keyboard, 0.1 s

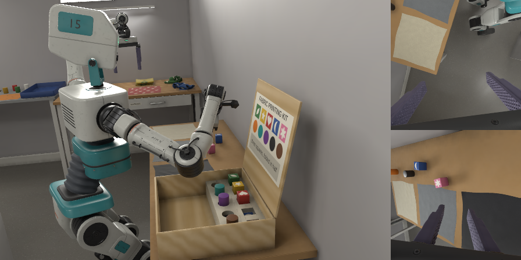R 24 490 1338, -13 82 56, -4 56 -83, 49. L -380 264 1820, 0 100 -1, -82 -1 -57, 128. Base. Camera 642, -2 33 94, 100 5 0

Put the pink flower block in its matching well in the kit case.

R> a7 r2 w17 q2
